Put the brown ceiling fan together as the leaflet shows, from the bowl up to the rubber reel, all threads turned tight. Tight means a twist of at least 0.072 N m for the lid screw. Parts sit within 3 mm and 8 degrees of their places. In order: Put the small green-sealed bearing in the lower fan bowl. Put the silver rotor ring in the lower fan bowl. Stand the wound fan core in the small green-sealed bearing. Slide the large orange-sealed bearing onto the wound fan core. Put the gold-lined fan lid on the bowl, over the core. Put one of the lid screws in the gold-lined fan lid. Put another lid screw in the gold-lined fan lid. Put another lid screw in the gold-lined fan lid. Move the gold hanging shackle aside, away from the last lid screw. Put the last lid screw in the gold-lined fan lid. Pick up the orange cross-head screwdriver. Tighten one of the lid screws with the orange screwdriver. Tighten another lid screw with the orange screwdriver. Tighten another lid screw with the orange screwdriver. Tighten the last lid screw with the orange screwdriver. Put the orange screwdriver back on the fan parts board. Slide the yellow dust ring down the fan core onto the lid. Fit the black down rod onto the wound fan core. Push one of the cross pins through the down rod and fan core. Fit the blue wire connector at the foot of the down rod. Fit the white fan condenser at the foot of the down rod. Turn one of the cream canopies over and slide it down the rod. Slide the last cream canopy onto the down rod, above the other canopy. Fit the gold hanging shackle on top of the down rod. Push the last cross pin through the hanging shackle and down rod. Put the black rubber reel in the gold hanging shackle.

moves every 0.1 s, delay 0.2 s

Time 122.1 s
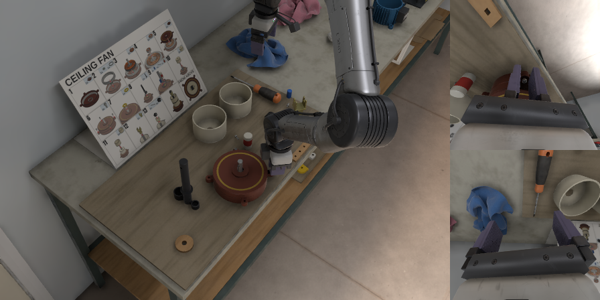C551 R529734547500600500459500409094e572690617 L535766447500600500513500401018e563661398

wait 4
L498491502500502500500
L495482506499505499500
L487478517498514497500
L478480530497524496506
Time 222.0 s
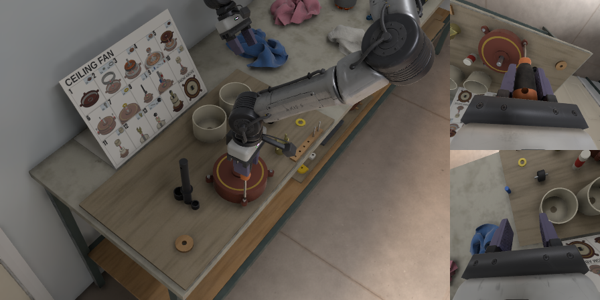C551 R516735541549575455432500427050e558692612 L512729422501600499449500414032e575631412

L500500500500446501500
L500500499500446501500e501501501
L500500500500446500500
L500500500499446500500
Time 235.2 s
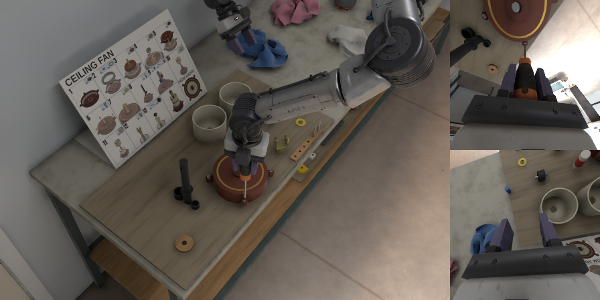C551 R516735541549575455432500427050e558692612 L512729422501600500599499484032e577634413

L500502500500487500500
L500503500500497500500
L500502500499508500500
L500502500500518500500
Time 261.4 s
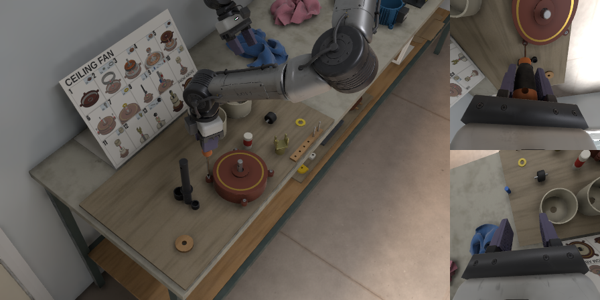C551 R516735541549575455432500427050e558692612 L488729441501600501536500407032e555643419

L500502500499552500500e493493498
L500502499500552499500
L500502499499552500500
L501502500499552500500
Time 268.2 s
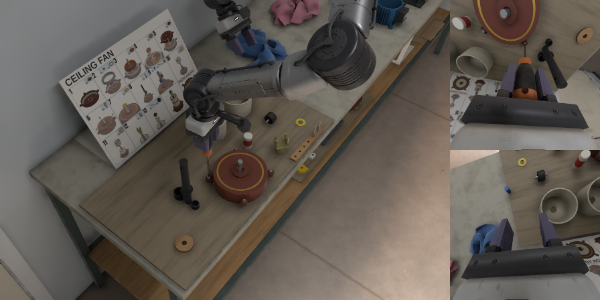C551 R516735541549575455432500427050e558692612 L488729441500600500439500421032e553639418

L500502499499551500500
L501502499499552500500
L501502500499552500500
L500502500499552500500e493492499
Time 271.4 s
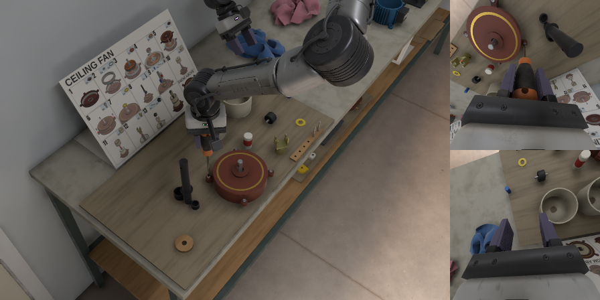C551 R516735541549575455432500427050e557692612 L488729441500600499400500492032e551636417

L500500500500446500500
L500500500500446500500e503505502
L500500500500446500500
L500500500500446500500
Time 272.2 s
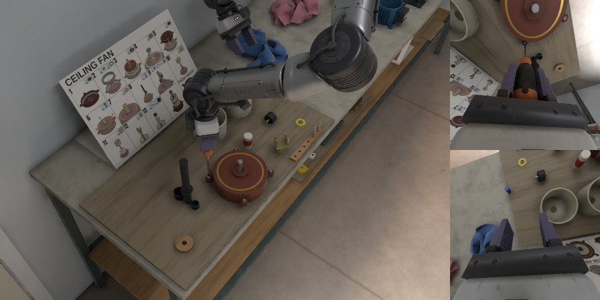C551 R516735541549575455432500427050e558692612 L488729441501600500527500404032e555642419

L500500500499447500500
L501500500500450501500
L501500499500461501500
L500500499500474500500e501501501
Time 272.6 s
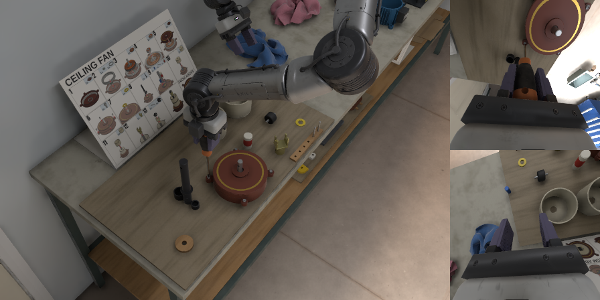C551 R516735541549575455432500427050e558692612 L488729441501600500589500454032e557645420

L499501500500487499500
L500503500499497500500
L501503500499508500500
L501503500499519500500
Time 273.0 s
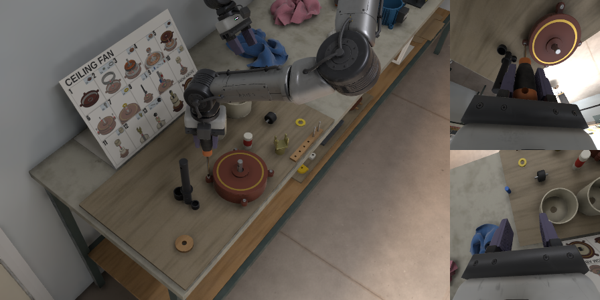C551 R516735541549575455432500427050e558692612 L488729441500600501600500495032e558646420

L501503499500532500500
L501502499500543500500
L501502500499549500500
L500502500499551500500e493493497
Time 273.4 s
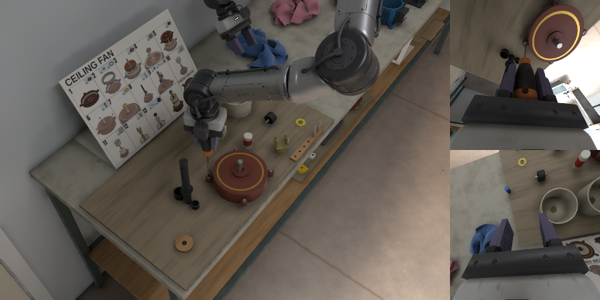C551 R516735541549575455432500427050e558692612 L488729441500600501595500469032e557646420

L500502500500551500500
L501502500500551500500
L501502500499552500500
L500502500499552500500
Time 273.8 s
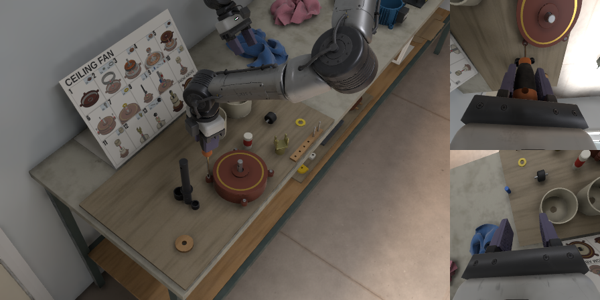C551 R516735541549575455432500427050e558692613 L488729441501600501548501413032e555643419

L500502500499551500500e493493499
L501502500499551500500
L501502500499552500500
L500502500499552500500
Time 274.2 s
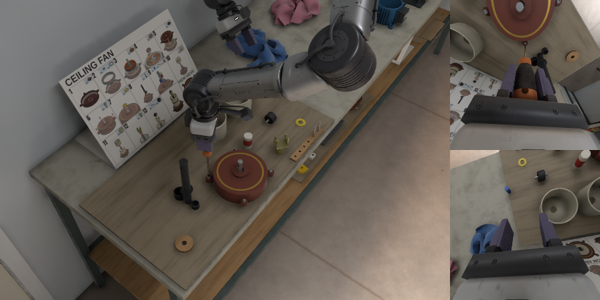C551 R516735541549574455432500427050e558692613 L488729441501600500474500404032e553640418

L500502499499551500500
L500502499499552500500
L501502500499551500500e493493498
L501502500499551500500
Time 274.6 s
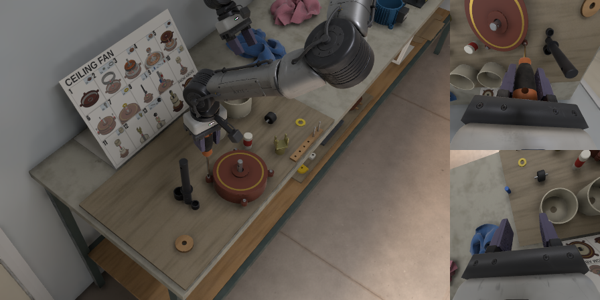C551 R516735541549575455432500427050e558692612 L488729441500600500414500450032e551638417

L500502499499552500500
L500502499499552500500
L500502500499551500500
L501502500499552500500
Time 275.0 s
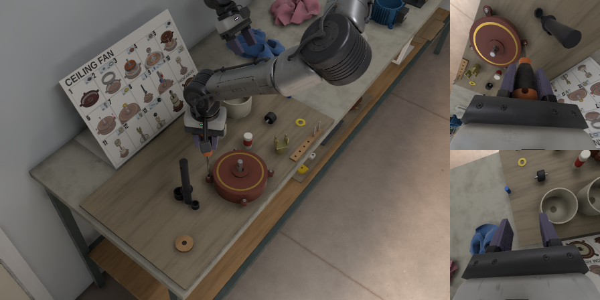C551 R516735541549575455432500427050e558692613 L488729441500600500403500524032e549635417

L501502500499552500500e493493500
L501502499500551500500
L500502499500550500500
L500502500499548500500
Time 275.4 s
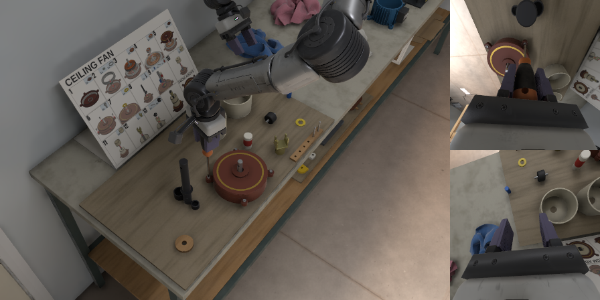C551 R516735541549575455432500427050e558692613 L488729441499600500440500580032e547632416

L501502500499537500500
L501502500499525500500
L501502499499514500500
hold
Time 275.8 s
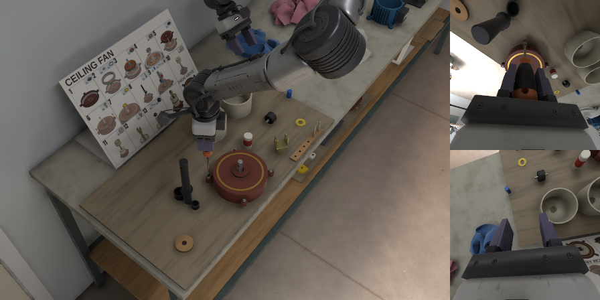C551 R516735541549575455432500427050e558692612 L488729441500600500511500599032e545630416

hold
hold
L501500499499498500500
L501499499499494500500
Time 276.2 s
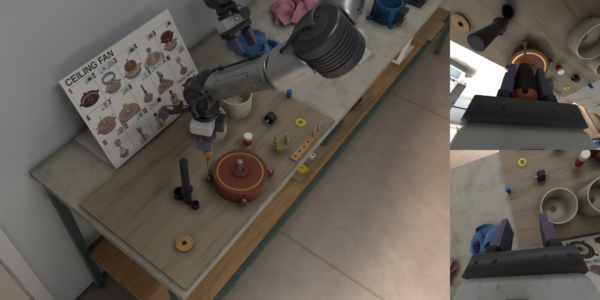C551 R516735541549575455432500427050e557692612 L488729441500600500523500597032e545630416

L500498499499487500500
L500498499499479500500
L500499499499466500500e501501500
L500500500500454500500
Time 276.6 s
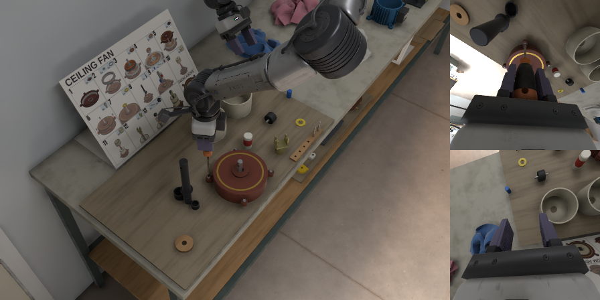C551 R516735541549575455432500427050e557692613 L488729441499600500513500599032e546630416

L500500500500449500500
L500501500500447500500
L500501500500446500500
L500500500499446500500e503505501
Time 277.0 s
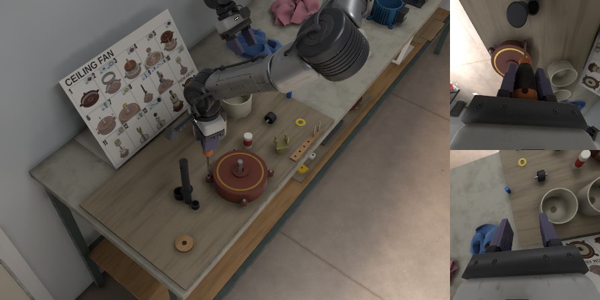C551 R516735541549575455432500427050e558692612 L488729441499600500451500587032e547632416

L500500500499446500500
L500500500499446500500
L500500500500446500500
L501500500500446500500
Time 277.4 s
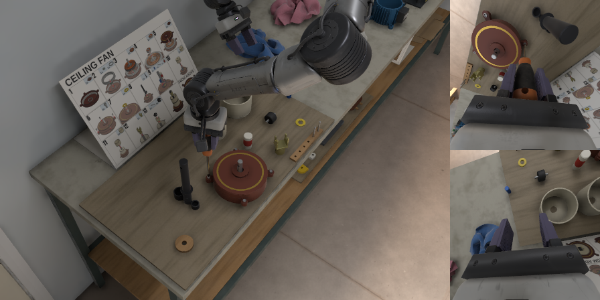C551 R516735541549575455432500427050e558692612 L488729441500600499401500513032e549635417

L501500500500446500500e503504501
L500500500499446500500
L500500500499446500500
L500500500500446500500
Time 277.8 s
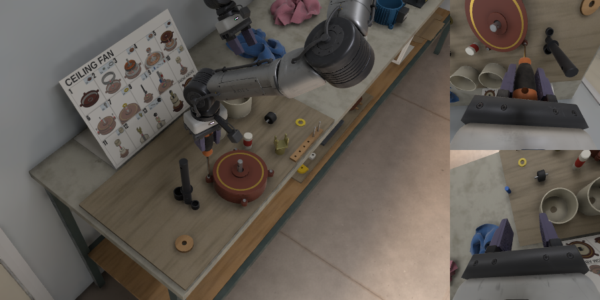C551 R516735541549575455432500427050e558692612 L488729441500600499424500435032e552637417

L501500499500446500500
L500500500500446500500e504505501
L500500500500445500500
L500500500500446500500
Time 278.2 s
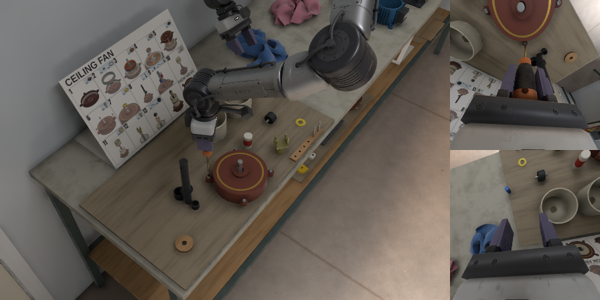C551 R516735541549575455432500427050e558692612 L488729441501600500496500400032e554640418

L500500500499446500500
L500500500499446500500e504505502
L500500500500447500500
L500500499500450500500
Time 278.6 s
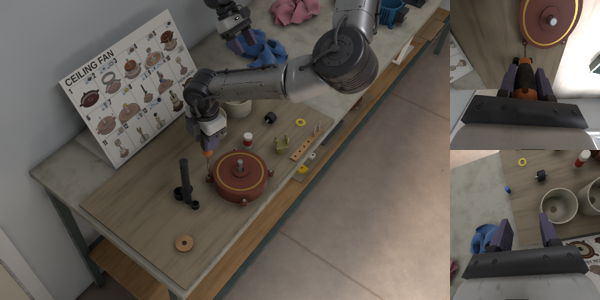C551 R516735541549575455432500427050e558692612 L488729441501600500571500430032e556643419

L500500500500461500500
L501500500499474500500
L501502500500487500500
L500503500500497500500
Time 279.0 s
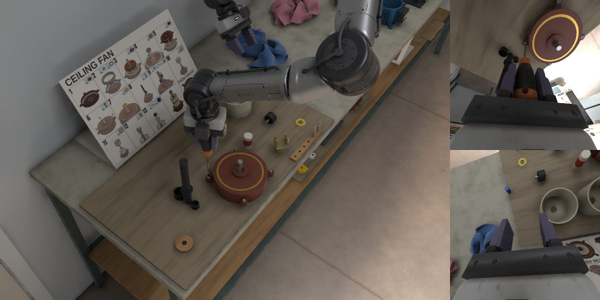C551 R516735541549575455432500427050e558692612 L488729441500600501599500488032e558646420

L500503500499508500500
L500503500499519500500
L501502499500532500500e495494498
L501502499500543500500
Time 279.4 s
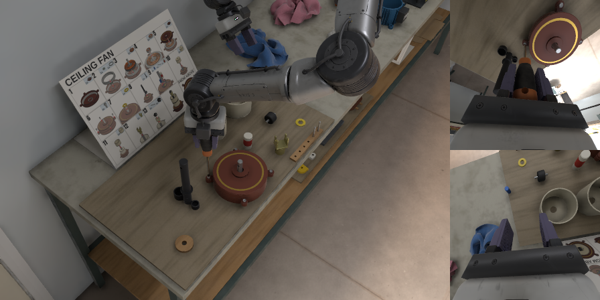C551 R516735541549575455432500427050e558692612 L488729441500600500599500487032e558647420

L501502500499549500500
L500502500499551500500
L500502500499551500500
L500502500500551500500e493493497
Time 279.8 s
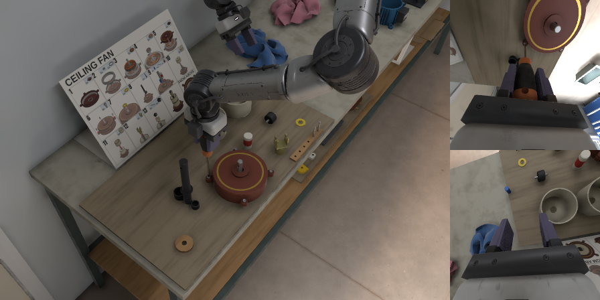C551 R516735541549574455432500427050e558692612 L488729441500600501577500436032e556644419

L500502500499551500500
L500502500499551500500
L501502500499551500500
L501502500500551500500
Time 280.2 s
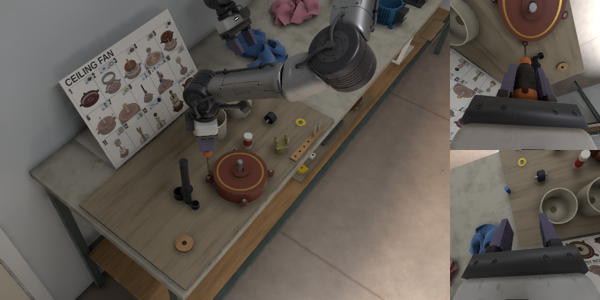C551 R516735541549575455432500427050e558692613 L488729441501600500501500400032e554641418

L500502500499551500500
L500502500499551500500e493493499
L500502500499551500500
L500502500499551500500
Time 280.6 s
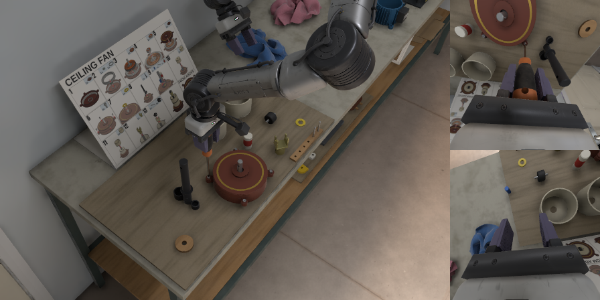C551 R516735541549575455432500427050e558692613 L488729441500600500431500427032e552639418

L500502500499551500500
L500502500499551500500
L500502500499551500500e494493499
L500502500499551500500
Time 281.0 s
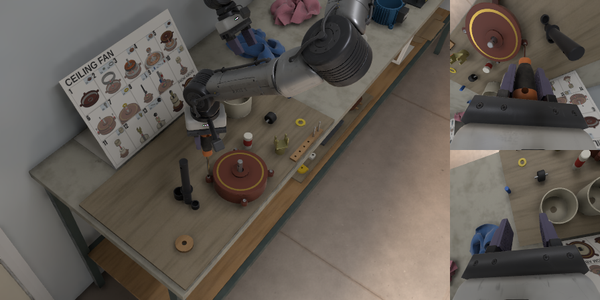C551 R516735541549575455432500427050e558692612 L488729441500600500400500496032e550636417

L500502499500551500500
L501502499500551500500
L501502500499552500500
L501502500499551500500e493492499
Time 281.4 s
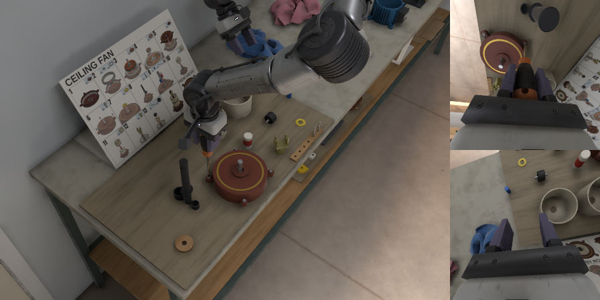C551 R516735541549575455432500427050e558692612 L488729441500600500425500566032e548634417

L500502500499550500500
L500502500499547500500
L500502500499537500500
L501502499500525500500
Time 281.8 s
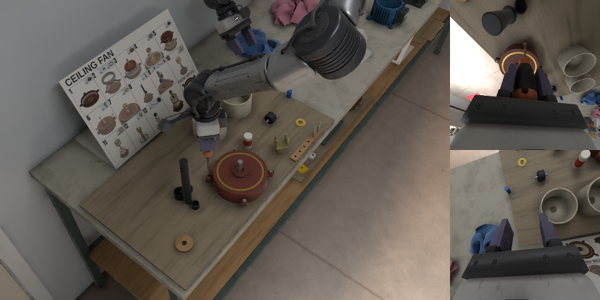C551 R516735541549575455432500427050e558692612 L488729441499600500483500599032e546631416

L501502499500513500500
hold
hold
L500500500499497500500
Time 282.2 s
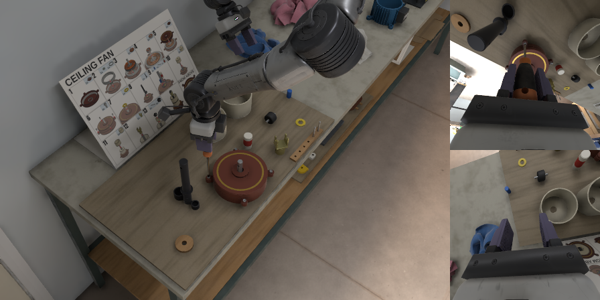C551 R516735541549575455432500427050e558692612 L488729441499600501523499597032e545630416

L500499500499493500500
L500498500499487500500
L500498499500479500500
L500499499500466500500
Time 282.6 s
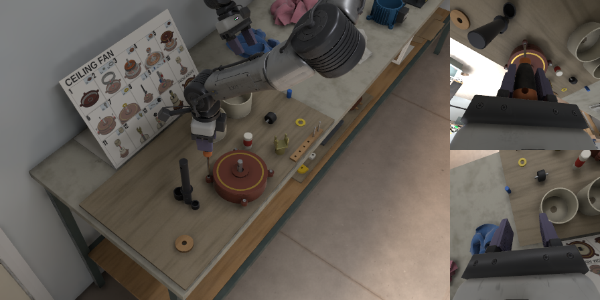C551 R516735541549575455432500427050e558692612 L488729441499600500516500599032e545630416

L500500500500455500500
L500501500500449500500e503504501
L500500500500446500500
L500500500499446500500
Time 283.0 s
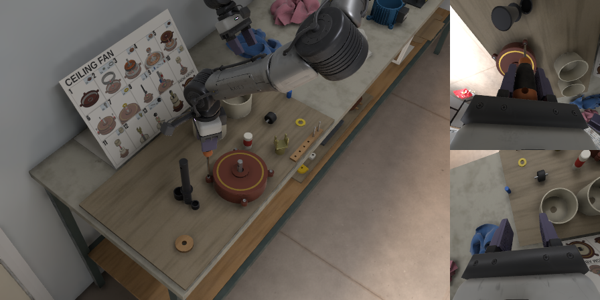C551 R516735541549575455432500427050e558692612 L488729441499600500460500592032e547631416

L500500500499446500500
L500500500500446500500
L500500500500446500500
L500500500499446500500e503504501
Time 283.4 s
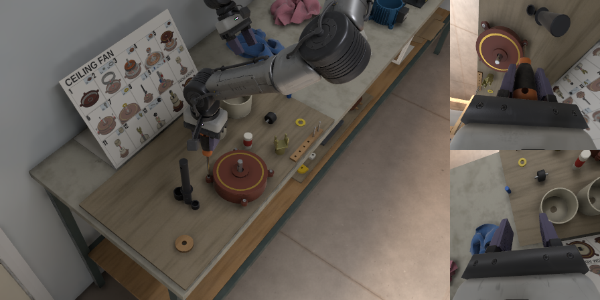C551 R516735541549575455432500427050e557692612 L488729441500600499405500532032e549634417

L500500500500446500500
L500500500500446500500
L501500500500446500500
L501500500500446500500
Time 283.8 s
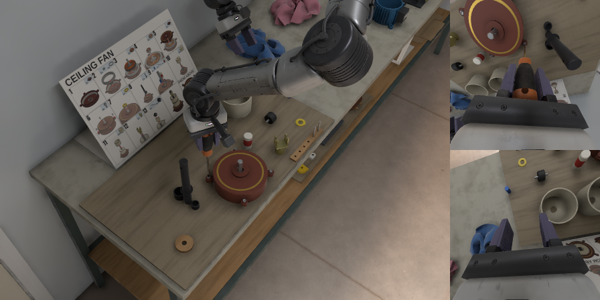C551 R516735541549575455432500427050e557692612 L488729441500600499412500452032e551636417

L500500500499446500500e503505501
L500500500499446500500
L500500500500446500500
L500500500500445500500
